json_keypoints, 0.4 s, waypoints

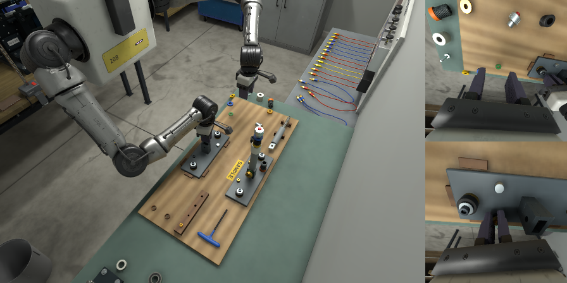R 366 48 47, 0 0 -100, 26 -97 0, 10. L 433 270 161, 0 0 -100, -1 -100 0, 40. Base. Camera 754 -534 865, -33 54 -77, 86 51 -1
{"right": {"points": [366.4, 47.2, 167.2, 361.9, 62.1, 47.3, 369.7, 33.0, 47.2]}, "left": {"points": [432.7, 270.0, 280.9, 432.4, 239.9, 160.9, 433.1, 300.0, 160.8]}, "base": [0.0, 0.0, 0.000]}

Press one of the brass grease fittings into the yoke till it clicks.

{"right": {"points": [365.7, 47.0, 161.7, 362.5, 56.9, 41.8, 367.6, 37.6, 41.7]}, "left": {"points": [432.5, 270.3, 280.7, 432.2, 240.1, 160.7, 432.9, 300.2, 160.6]}, "base": [-0.1, -0.1, 0.000]}
